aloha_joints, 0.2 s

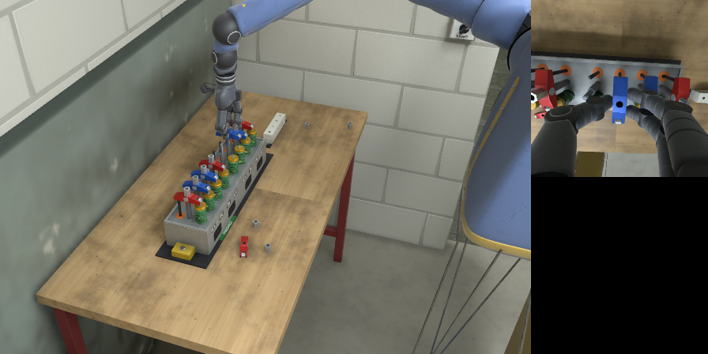R joints 102 26 -125 78 -64 16 -130, 916 -235 212, 1 -1 -100, 4 -100 1, 18, tips 0 -20 176, 15 20 178, -15 20 177. Torso joints 899. Base. Camera 251 1156 1162, 29 -75 -60, -93 -36 0
[1.786, 0.460, -2.175, 1.355, -1.114, 0.278, -2.273, 0.12, 0.000, -0.020, 0.176, 0.015, 0.020, 0.178, -0.015, 0.020, 0.177, 0.899, 0.000, 0.000, 0.000]

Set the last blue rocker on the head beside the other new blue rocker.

[1.782, 0.460, -2.175, 1.354, -1.111, 0.274, -2.272, 0.02, 0.000, -0.013, 0.173, 0.015, 0.013, 0.176, -0.015, 0.013, 0.175, 0.899, 0.000, 0.000, 0.000]
